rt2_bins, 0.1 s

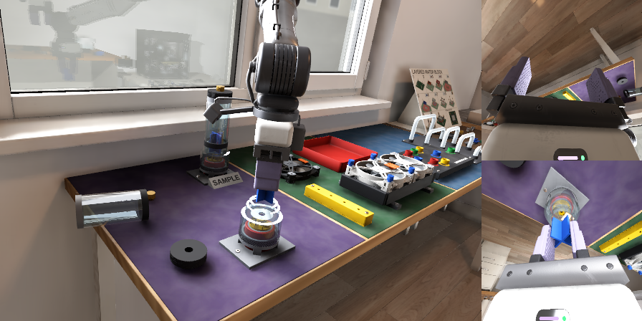R 223 -164 134, 0 1 -100, -100 -1 0, 28. L 522 164 284, 0 0 -100, 0 -100 0, 94. Base. Camera 752 -178 360, -93 -6 -36, -10 99 10

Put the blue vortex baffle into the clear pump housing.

0 129 128 126 128 128 128 193 128 128 128 128 128 128 0 128 128 128
